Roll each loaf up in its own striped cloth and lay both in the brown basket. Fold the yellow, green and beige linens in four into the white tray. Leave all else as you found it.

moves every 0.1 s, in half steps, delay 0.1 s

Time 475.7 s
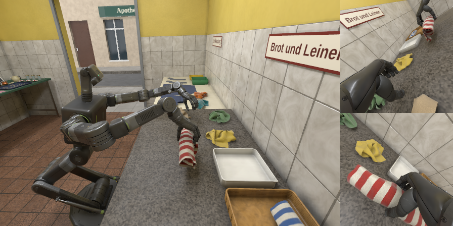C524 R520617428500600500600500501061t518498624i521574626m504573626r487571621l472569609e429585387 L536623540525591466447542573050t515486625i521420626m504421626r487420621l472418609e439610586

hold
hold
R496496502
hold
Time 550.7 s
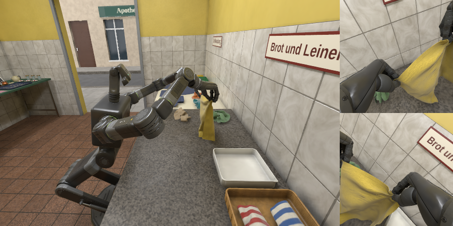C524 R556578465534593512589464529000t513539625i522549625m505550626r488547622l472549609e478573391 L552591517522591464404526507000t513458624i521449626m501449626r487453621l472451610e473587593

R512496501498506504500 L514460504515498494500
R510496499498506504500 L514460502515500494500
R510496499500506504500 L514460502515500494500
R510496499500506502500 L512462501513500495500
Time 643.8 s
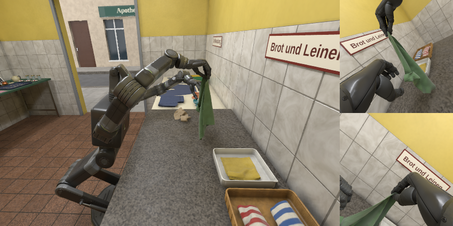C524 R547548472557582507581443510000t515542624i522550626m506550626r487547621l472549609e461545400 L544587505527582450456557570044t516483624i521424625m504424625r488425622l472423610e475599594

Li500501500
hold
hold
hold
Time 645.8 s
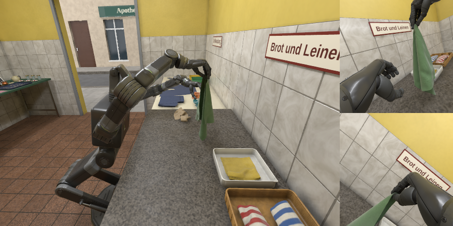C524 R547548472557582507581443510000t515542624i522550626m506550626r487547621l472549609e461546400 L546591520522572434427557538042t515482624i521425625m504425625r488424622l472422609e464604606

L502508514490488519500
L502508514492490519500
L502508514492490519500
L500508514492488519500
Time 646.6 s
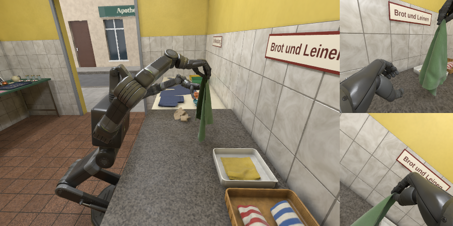C524 R547548472557582507581443510000t515542624i522550626m506550626r487547621l472549609e461546400 L547595526513568427408536518042t515482624i521425625m504425625r488424622l472422609e460603608

R498498498 L501510508490488519500
L501510506490490519500
L501512506492490519500
L500512504492490519500
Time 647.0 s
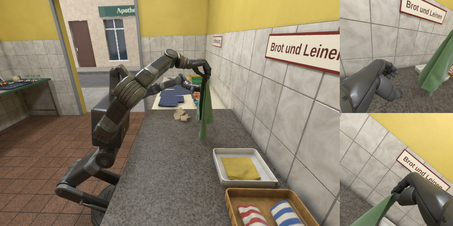C524 R547548472557582507581443510000t515542624i522550626m506550626r487547621l472549609e461546400 L548598528509564424403523508042t515482624i521425625m504425625r488424622l472422609e460603609

L500508504492490515500
L500506502495492511500
L498504500497496510500
L498502498499498506500
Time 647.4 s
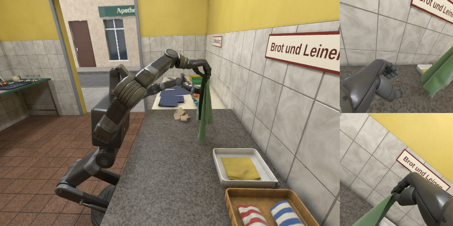C524 R547548472557582507581443510000t515542624i522550626m506550626r487547621l472549609e461546400 L548600529508561421401513500042t515482624i521425625m504425625r488424622l472422609e459602609

hold
hold
hold
hold
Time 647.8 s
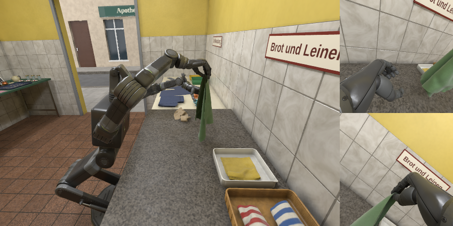C524 R547548472557582507581443510000t515542624i522550626m506550626r487547621l472549609e461546400 L548601529507561421401511500042t515482624i521425625m504425625r488424622l472422609e459602609

hold
L496496496
hold
hold
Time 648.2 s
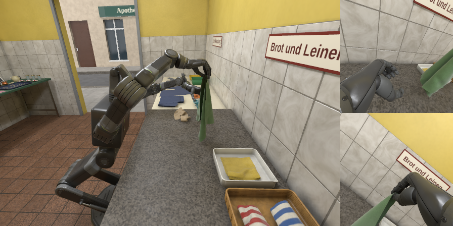C524 R547548472557582507581443510000t515542624i522550626m506550626r487547621l472549609e461546400 L548600529507561421401511500042t515482624i521425625m504425625r488424622l472422609e459602609

hold
hold
hold
hold
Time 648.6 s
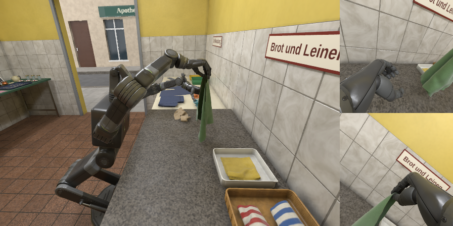C524 R547548472557582507581443510000t515542624i522550626m506550626r487547621l472549609e461546400 L548600529507561421401511500042t515482624i521425625m504425625r488424622l472422609e459602609

hold
hold
hold
hold
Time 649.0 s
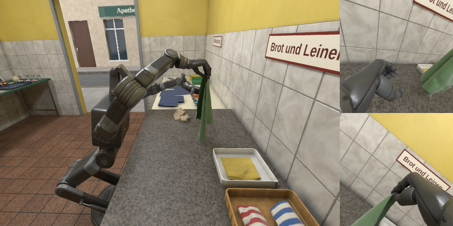C524 R547548472557582507581443510000t515542624i522550626m506550626r487547621l472549609e461546400 L548600529507561421401511500042t515482624i521425625m504425625r488424622l472422609e459602609

hold
hold
hold
hold
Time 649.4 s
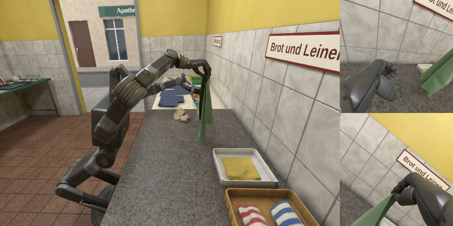C524 R547548472557582507581443510000t515542624i522550626m506550626r487547621l472549609e461546400 L548600529507561421401511500042t515482624i521425625m504425625r488424622l472422609e459602609

hold
hold
hold
hold
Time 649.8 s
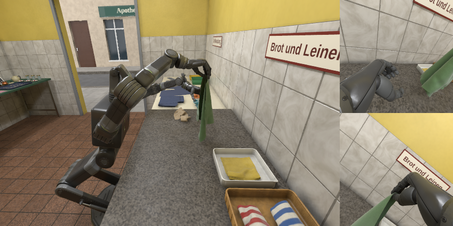C524 R547548472557582507581443510000t515542624i522550626m506550626r487547621l472549609e461546400 L548600529507561421401511500042t515482624i521425625m504425625r488424622l472422609e459602609

hold
hold
hold
hold
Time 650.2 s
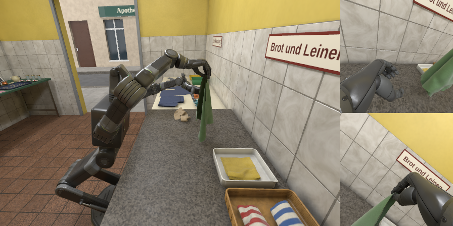C524 R547548472557582507581443510000t515542624i522550626m506550626r487547621l472549609e461546400 L548600529507561421401511500042t515482624i521425625m504425625r488424622l472422609e459602609

R508498497500496500500 L498500498
R523498496500492498500 L498502498
R537500496500488498500 L496506496
R545500495500484498500 L497508494
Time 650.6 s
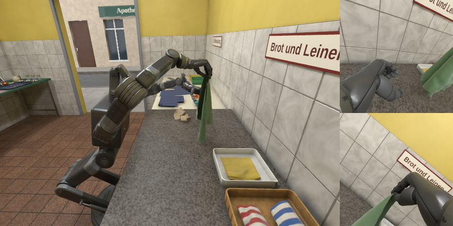C524 R551548472557582509581442513000t515542624i522550626m506550626r487547621l472549609e464548400 L548601529507561421401511500042t515482624i521425625m504425625r488424622l472422609e459603609

R545500495500482498500 L497508494
R541502492500482498500 L496508496
R531504493502482498500 L496506496500502500500
R525504493502482498500 L494506495
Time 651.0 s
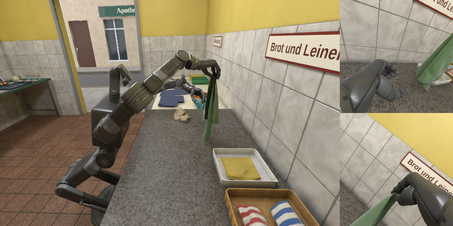C524 R561549472556581517578442524000t515542624i521550625m506550626r487547621l472549609e469553399 L548604528507561421401511500042t515482624i521425625m504425625r488424622l472422609e459603609

R517506492500482498500 L495506493
R511510491500482498500 L496508496
R505518490500482500500 L496508496500500502500
R503524488502482500500 L496508496
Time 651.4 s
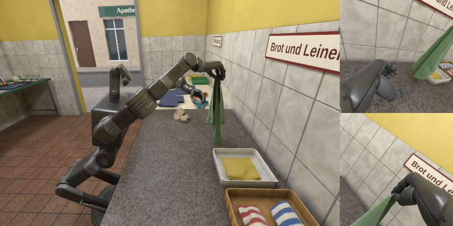C524 R564551471554581524574441534000t514542624i521549625m506550626r487547621l472549609e472559396 L547605527506561421401511501042t515482624i521425625m504425625r488424622l472422609e459604609

R503530488502482500500 L497508494
R499532490500482500500e507528477 L497508494
R485532492500486500500 L496508496
R469530493500490500500 L496506496500502500500
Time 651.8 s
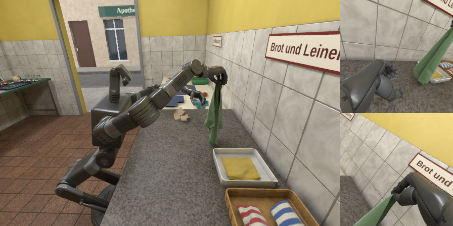C524 R565558469550581531569441543000t514542624i521549625m506550626r487547621l472549609e473564391 L547608526506561421401510501042t515482624i521425625m504425625r488424622l472422609e459605609

R458530493500492502500 L494508495
R452524495500492502500 L496508496
R450520497500494502500 L496508496
R450516495498494500500 L496508496
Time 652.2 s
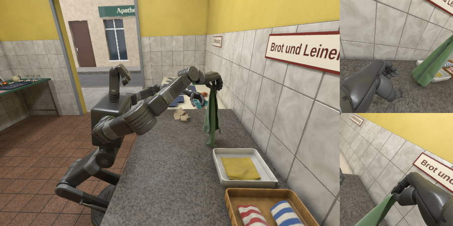C524 R556564468547581534567442547000t514542624i521549625m506550626r487547621l472549609e469567383 L547610525505561421400510502042t515482624i521425625m504425625r488424622l472422609e459606609

R450518495498494500500 L496508496
R450520495500494502500 L496508496
R452520497e477508473 L496508496
R452520497500496500500e475504475 L496508496500502502500
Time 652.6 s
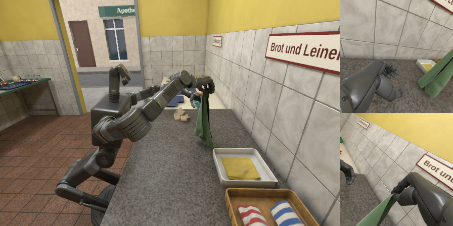C524 R546569467546582535565443550000t514542624i521549625m506550626r487547621l472549609e464570377 L546612525505561421401510502042t515482624i521425625m504425625r488424622l472422609e459607610

R450522497500494500500 L496508498
R452522495 L496506498
R456520495500496500500 L496508496
R460516498 L498506496
